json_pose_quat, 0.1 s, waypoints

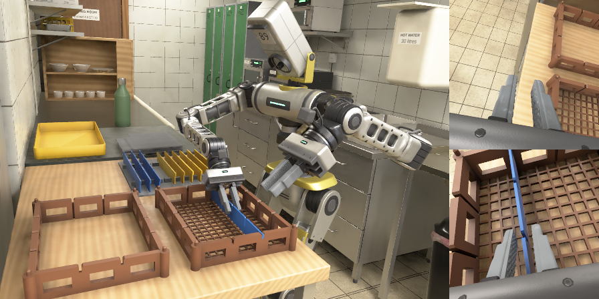R 456 194 49, 19 74 -64, 97 -24 0, 20. L 573 447 227, 75 -16 -64, -21 -98 0, 20. Base. Camera 1075 920 497, -60 -75 -28, -79 61 6
{"right": {"position": [0.456, 0.194, 0.049], "rotation": [0.260, -0.714, -0.558, -0.334], "gripper": 0.020}, "left": {"position": [0.573, 0.447, 0.227], "rotation": [0.044, 0.902, -0.095, 0.420], "gripper": 0.020}, "base": [0.000, 0.000, 0.000]}

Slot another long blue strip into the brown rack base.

{"right": {"position": [0.456, 0.194, 0.065], "rotation": [0.261, -0.715, -0.556, -0.335]}, "left": {"position": [0.573, 0.446, 0.228], "rotation": [0.046, 0.902, -0.095, 0.419]}}
